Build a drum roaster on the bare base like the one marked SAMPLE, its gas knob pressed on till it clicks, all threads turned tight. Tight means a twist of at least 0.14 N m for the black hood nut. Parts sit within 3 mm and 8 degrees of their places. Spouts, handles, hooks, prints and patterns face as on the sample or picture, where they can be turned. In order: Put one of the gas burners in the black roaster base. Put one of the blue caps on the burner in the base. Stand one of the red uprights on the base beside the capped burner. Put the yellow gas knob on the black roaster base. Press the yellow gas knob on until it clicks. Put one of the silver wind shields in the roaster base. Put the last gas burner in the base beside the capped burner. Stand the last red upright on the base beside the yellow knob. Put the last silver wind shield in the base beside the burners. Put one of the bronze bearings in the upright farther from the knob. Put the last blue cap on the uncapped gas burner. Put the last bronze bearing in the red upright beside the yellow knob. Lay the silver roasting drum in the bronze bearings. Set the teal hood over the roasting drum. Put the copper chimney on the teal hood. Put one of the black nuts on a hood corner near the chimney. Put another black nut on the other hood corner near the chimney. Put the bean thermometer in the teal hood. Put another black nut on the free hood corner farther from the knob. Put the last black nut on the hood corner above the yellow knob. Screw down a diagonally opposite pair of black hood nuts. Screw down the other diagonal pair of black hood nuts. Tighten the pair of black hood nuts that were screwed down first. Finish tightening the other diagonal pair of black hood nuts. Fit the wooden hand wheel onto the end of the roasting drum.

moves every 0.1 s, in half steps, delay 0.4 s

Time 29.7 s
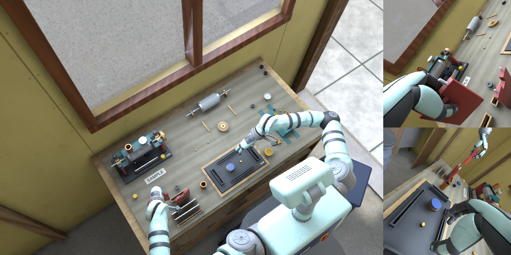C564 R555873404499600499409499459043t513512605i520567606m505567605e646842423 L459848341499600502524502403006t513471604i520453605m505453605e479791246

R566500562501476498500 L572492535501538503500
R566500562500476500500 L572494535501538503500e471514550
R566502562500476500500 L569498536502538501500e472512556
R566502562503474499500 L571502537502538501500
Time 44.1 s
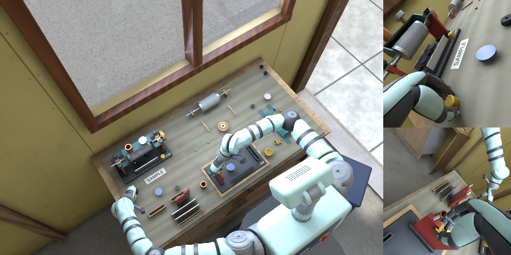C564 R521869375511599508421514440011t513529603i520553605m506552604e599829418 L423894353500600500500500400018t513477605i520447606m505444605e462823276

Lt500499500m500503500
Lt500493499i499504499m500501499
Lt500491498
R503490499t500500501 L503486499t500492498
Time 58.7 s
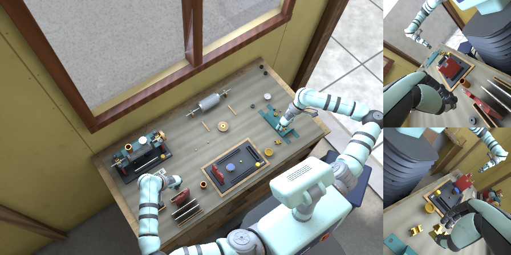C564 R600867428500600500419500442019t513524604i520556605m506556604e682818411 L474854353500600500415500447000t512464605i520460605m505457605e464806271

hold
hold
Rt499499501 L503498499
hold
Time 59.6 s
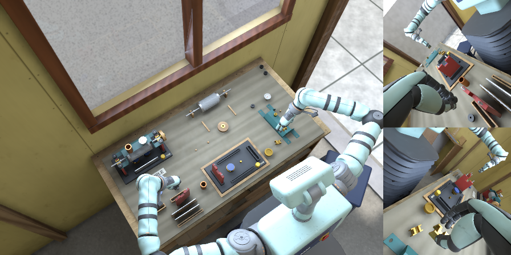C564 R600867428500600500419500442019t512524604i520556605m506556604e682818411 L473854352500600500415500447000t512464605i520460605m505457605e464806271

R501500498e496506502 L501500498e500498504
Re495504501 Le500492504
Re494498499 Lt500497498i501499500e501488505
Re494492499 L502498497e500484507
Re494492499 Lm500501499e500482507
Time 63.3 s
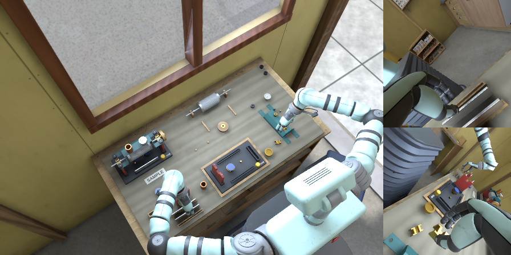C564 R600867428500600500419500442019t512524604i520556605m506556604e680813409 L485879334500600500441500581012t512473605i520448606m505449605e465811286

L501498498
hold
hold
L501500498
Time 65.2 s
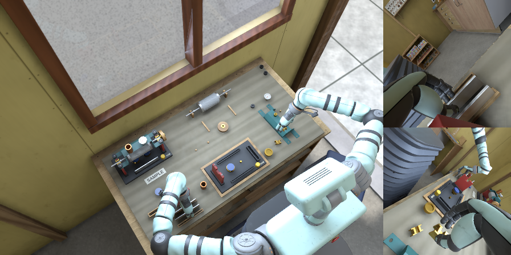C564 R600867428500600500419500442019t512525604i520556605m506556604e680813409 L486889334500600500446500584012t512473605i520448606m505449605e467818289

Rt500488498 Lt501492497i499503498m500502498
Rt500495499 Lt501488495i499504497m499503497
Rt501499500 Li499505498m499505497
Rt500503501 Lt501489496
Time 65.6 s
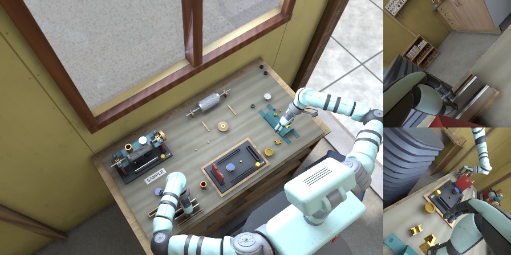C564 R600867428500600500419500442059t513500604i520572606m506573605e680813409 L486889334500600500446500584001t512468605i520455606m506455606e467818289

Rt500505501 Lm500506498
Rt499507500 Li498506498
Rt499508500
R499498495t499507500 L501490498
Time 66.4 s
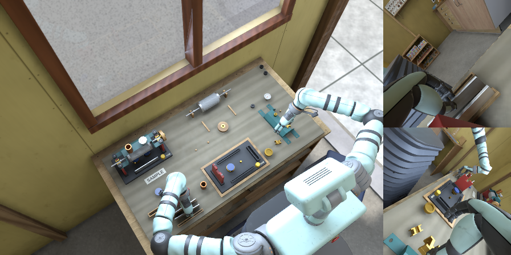C564 R600867428500600500419500442060t513501603i520574605m506574605e680813409 L486889334500600500446500584000t512466604i520454605m506454605e467818289

R484500472500520500500 L546430529501500498500
R480500470500524500500 L565436543
R480502467500526500500 L577450550501498498500
R479504465500528500500t499500501 L583464556
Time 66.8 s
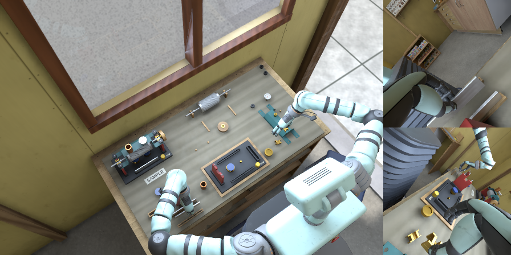C564 R597868424500600500415500447056t513506603i520574605m506574605e680813409 L487879335500600500446500584000t512466604i520454605m506454605e466813288

R479506465502528501500t499499501 L585472557502500497500
R479510465501526503500 L587476558
R479516465499526502500t500499500 L587480558502500497500
R482522471500528500500t500499500 L589486559502498497500
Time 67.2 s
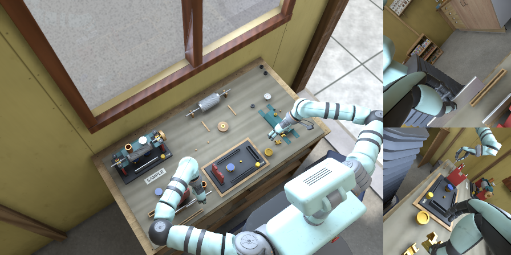C564 R593869417501600500407501463055t513507604i520574605m506574605e682813408 L502866345500600501445499584000t512466604i520454605m506454605e467807298

R486528476500528500500t500499500 L589490559
R488530481499526502500t500499500 L589496559502498497500
R492530486500524500500t500499500 L588504556
R496532491500520500500t500499500 L584518554504500498500
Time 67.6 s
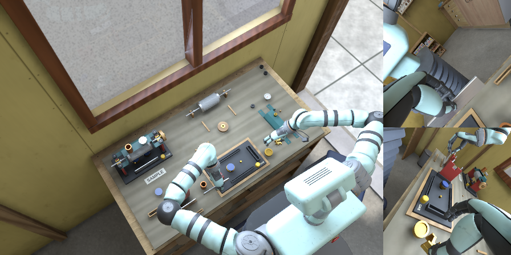C564 R588872410500600500401500483056t512506604i520574605m506574605e682814407 L521862358502600501446500584000t512466604i520454605m506454605e473807315

R499534495502514501500 L576534551504500498500
R500530496502508501500t500499500 L560550540
R500522496 L535562523
R498512496 L516558509
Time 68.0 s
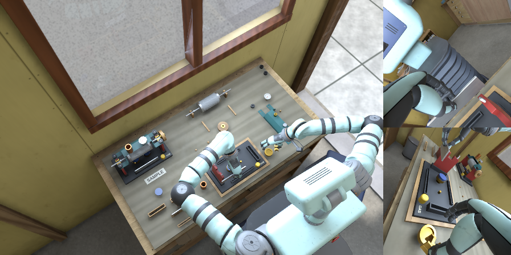C564 R586880407500600499400500503057t512505604i520574605m506574605e681821406 L540863371503600501445501583000t512466604i520455605m506454605e485810332

R498504496501500498500 L504542500
L499524497
L499510497
Rt501499500
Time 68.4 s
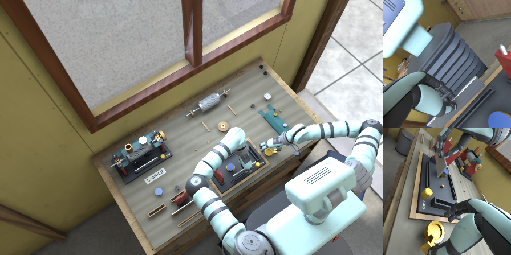C564 R586886407499600500400499508058t512504604i520574605m506574605e681827404 L552874379504600502445501583000t512466604i520455605m506454605e498818341

L499498497
hold
hold
hold
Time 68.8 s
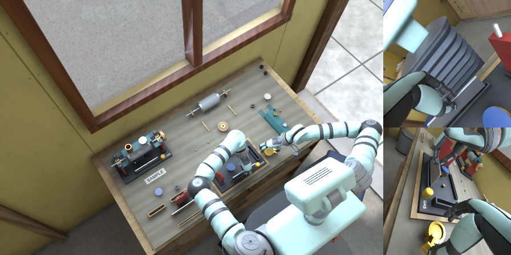C564 R586887407500600500400500508058t512504604i520574605m506574605e680828404 L552879379504600503445500583000t512466604i520455605m506454605e500822341

hold
L498496496
hold
Rt499500500
Li500505499m499506497
Rt499501500
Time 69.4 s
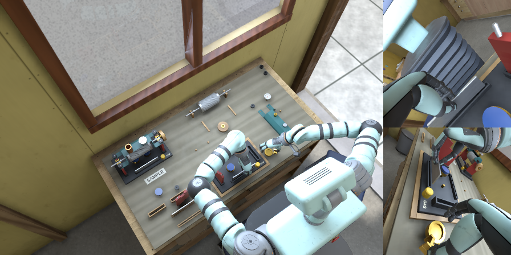C564 R586887407500600500400500508058t513503604i520574605m506574605e680827404 L552880379504600503445500583000t512466604i520455605m506454605e500823341

hold
R499500497t500505500i500495500m500495500 L499500497499498497500
R499502497t500502500i500499500m500498500 L498504496496496495500
R499504497t500505500i500497500m500498499 L498508496494496494500
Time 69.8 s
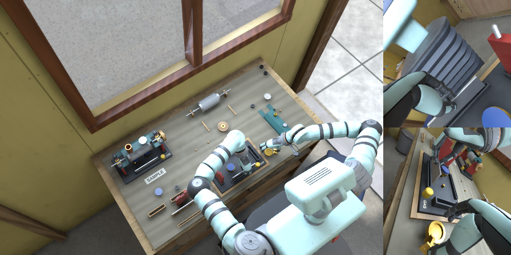C564 R586887407500600500400500508058t513503604i520574605m506574605e680827404 L552879379504600503445500583000t512466604i520454606m506454605e499822341

R499506497t501509500i500495500m500496499 L499508497
R499506497t501512499i500493500m500494499 L499508497
R499504497t501511499i500494500 L496506495500500500500
R498504496t499497500i500501500m500501501 L494502494499500502500
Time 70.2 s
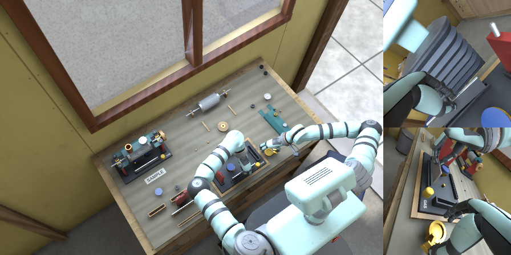C564 R586887407500600500400500508053t513506604i520572605m506572606e680828404 L552880379506600501443502582000t512467604i521455606m505454605e499823340

R499506495t499495500i500502500 L496500495498500503500
R499496497i500503500 L499498497500500500500
Rt500496500m500501501 Lt503490497i498504498
hold
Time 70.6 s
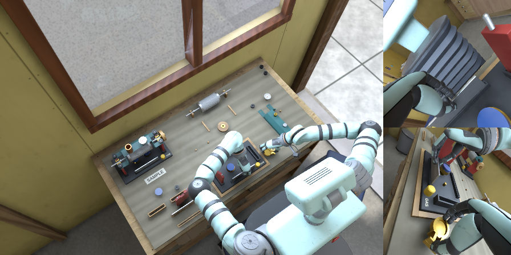C564 R586889407500600500400500508042t513513604i520568605m506568605e680829404 L552882379508600500443505582000t512466604i521455606m505454605e500825340

Ri501500500
Ri500499500m500499499
hold
Rt500501500
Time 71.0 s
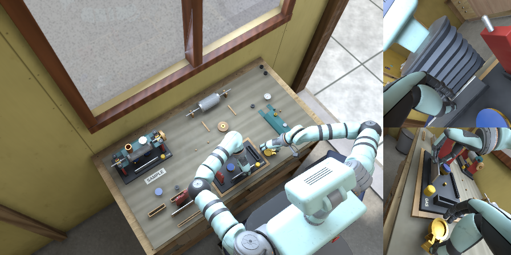C564 R586889407500600500400500508049t512508604i520570605m506570606e680829404 L551882378507600499443505582000t512466604i521455606m505454605e500825340

hold
hold
Rt500502500 L498492496501498498500
L499488497500498496500
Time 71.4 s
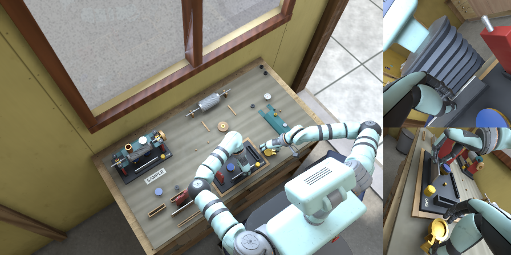C564 R586889407500600500400500508050t513507604i520570605m505569605e680829404 L551882378507600499443505582000t512466604i520454606m505454605e500825340

L501486498500498493500
L501488498500498493500
L501490498501498494500
Rt500502500 L501494498500500496500
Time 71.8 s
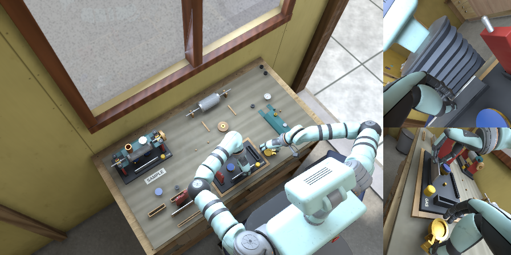C564 R586889407500600500400500508049t513508604i520570605m505569605e680829404 L551882378508600499442505582000t513466605i520454606m505454605e499825340

L501496498
hold
hold
hold
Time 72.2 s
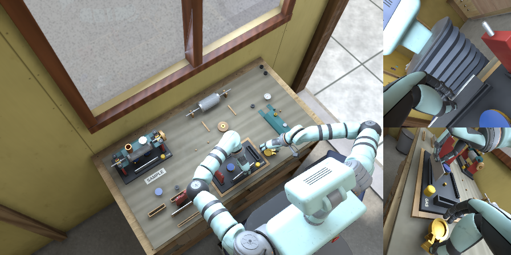C564 R586889407500600500400500508048t513509605i520570605m505569605e680829404 L552880379512599500442508581000t513466605i520454606m505454605e498825339

L499500497501504503500
L502504497505512507500
L502506497505512507500
Rt500500499 L499508497
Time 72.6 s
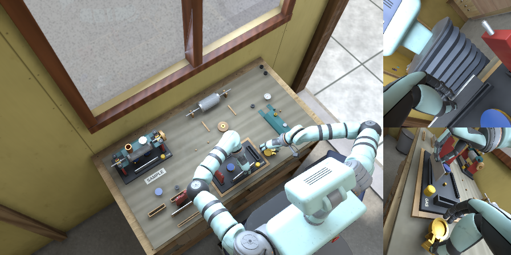C564 R586889407500600500400500508047t513510605i520570605m505569605e680829404 L552880379513599499442509581000t513466605i520454606m505454605e498825339

Rt500499500 L498506496t501490497i499506498
Rt500499500 L494502494499500502500
L494502494498500503500
L499502497498500503500
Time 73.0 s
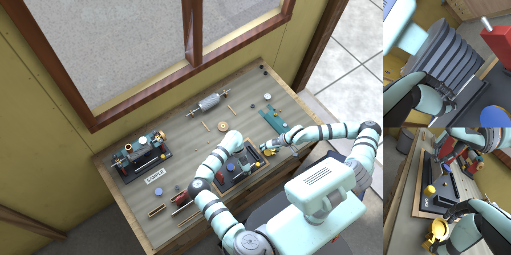C564 R586889407500600500400500508047t513510605i520570605m505569605e680829404 L552881379510600500447505585000t513466605i520454606m505454605e500825340

L504502498497500505500
L504504498497500505500
L503504499
L501506498
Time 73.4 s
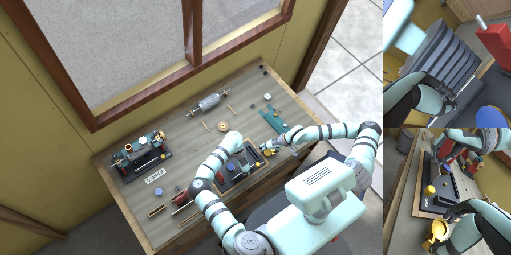C564 R586889407500600500400500508048t513509604i520570605m505569605e680829404 L551883378508600500447505585000t513466605i520454606m505454605e500825340

L499504497
L499500497
hold
hold
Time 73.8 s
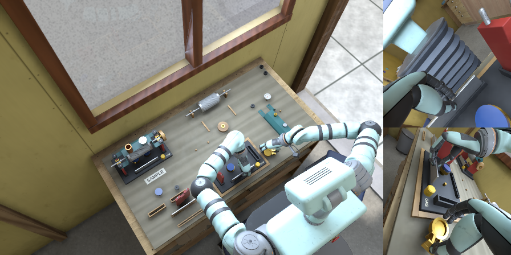C564 R586889407500600500400500508048t513509604i520570605m505569605e680829404 L552884379505600498447505585000t513466605i521454606m505454605e502825342

R499500497
R498504496
R496506495
R496506495t500501500
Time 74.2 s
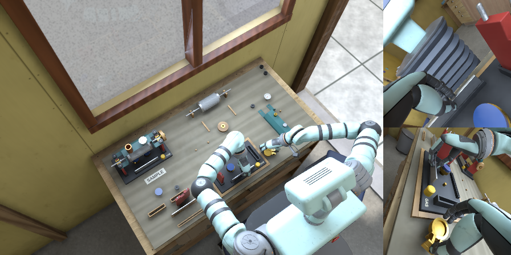C564 R586889407500600500400500508048t513509604i520570605m505569605e680829404 L552885379505600498447505585000t513466605i521454606m505454605e503826342

R495506497500500500500
R495506497
hold
hold
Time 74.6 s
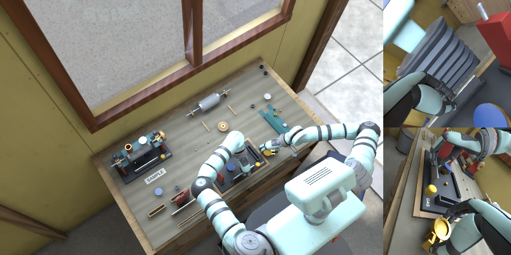C564 R585891406500600500400500508048t513509604i520570605m505569605e680830403 L552885379505600498447505585000t513466605i521454606m505454605e503826341

hold
Rt500505500i500496500m500496500 Lt500493498i499504499m500503499
R499498497i500495500m500495500 L499498497t500498500i500501500m500501500
Rt500501500i501500500m500499500 Lt500501500i500499500m500499500
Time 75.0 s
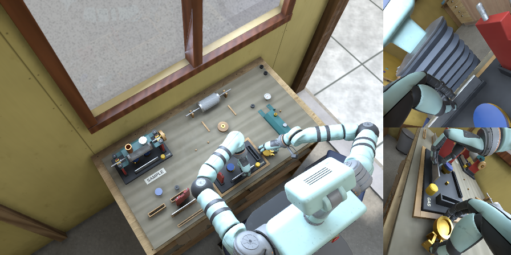C564 R584892406500600500400500508048t513509604i520570605m505569605e679832403 L552885379505600498447505585000t513466605i521454606m505454605e503826342

Rt500505500i500499500 Lt500502500i500498500m500499500
Rt501510500i500497500m500498500 Lt500502499m500498499
Rt501515498i499494499m500494499 Lt500502500i500497500m500497500
Ri499493499 Lt500507500i500494500m500493500
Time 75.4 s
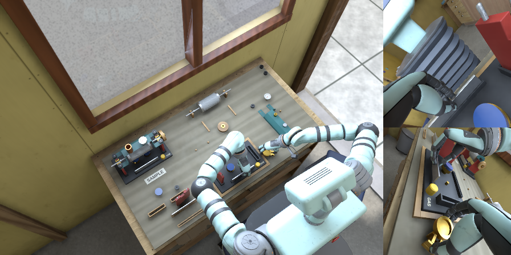C564 R584892406500600500400500508046t513509605i520568605m505568605e679832403 L552885379505600498447505585001t512467605i521454606m505454606e503826342

Rt501514498i499492500m500493499 Lt500511500i500489499m500488500
Rt500511498i499492500m500493499 Lt500511500m500490500
Lm500494500
Rt500512498m500493499 Li499497500
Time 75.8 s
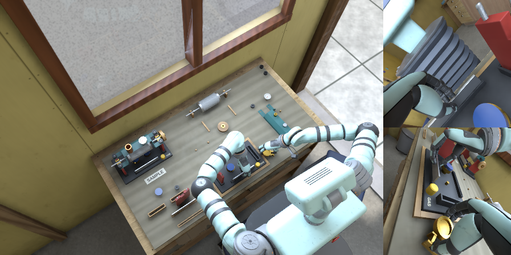C564 R584892406500600500400500508041t513514604i520567605m505567605e679832403 L552885379505600498447505585006t512469605i521451606m505451605e503826342

Rt501512498i500493499
hold
hold
R499494497 L499492497
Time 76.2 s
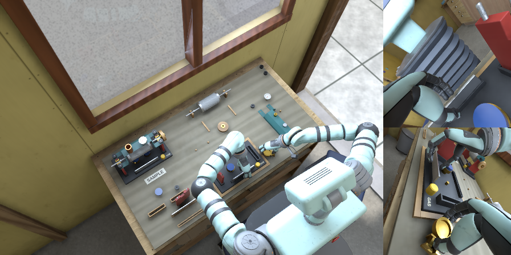C564 R584892406500600500400500508034t513517604i520564605m505564605e679832403 L552885379505600498447505585027t512480605i521441605m505441605e503826342

R499484497 L499480497
R498470496 L499466495
R490456494 L495448488
R478448490 L486434476500498500500
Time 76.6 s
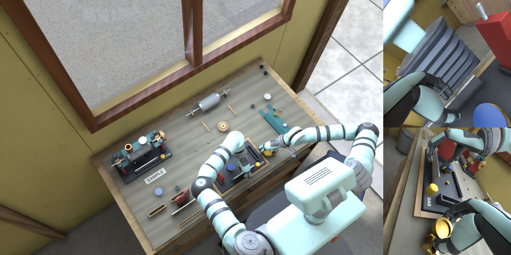C564 R584892406500600500400500508034t513517604i520564605m506563605e679832403 L552885379505600498447505585028t512481605i520441605m505441605e503826342

R453450482 L470430457499496502500
R432458474 L451436441501494503500
R418470471 L433448436499494502500
R414480469 L421460433499494502500
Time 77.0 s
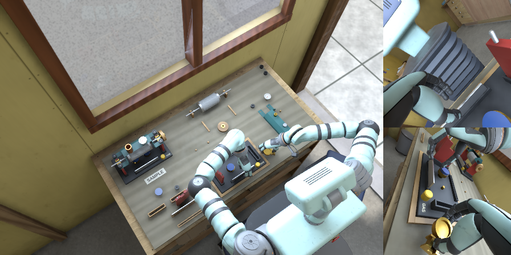C564 R583886406500600500400500508034t513517604i521564605m506563605e678829405 L551877377505600498447504585028t512481605i520441605m505441605e500822341

R414488469 L414470436499492502500
R422498471 L411476441499492502500
R440510476 L407480448499494502500
R459518483 L403484455499494502500
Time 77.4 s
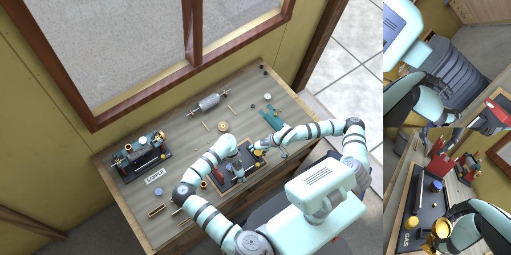C564 R568878401500600500400500508034t513517604i521564605m506563605e666832410 L539864365503600499443503582028t512481605i520441605m505441605e485813332

R480520491 L400486460499494502500
R498516496 L398492468499494502500
R503508499 L396498476501494503500
R503502499 L397508486500494504500
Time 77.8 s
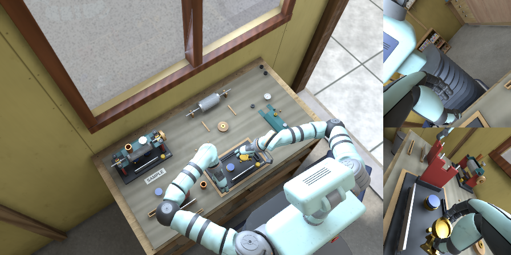C564 R552880396500600500400500508034t513517604i521564605m506563605e648839411 L519860354502600500439501579028t512481605i520441605m505441605e472807314

Rt502512498i499493499 L402526498500494504500
L415542504499494502500
L443554506
L472558504501500503500
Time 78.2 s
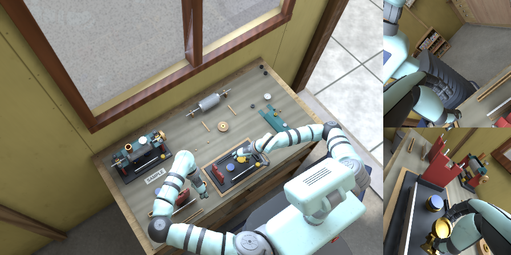C564 R550884395500600500400500508034t513517604i521564605m506563605e646841410 L496859348501600501435500576028t512481605i520441605m505441605e467802299

L492546502
L500528500
L503514499
hold
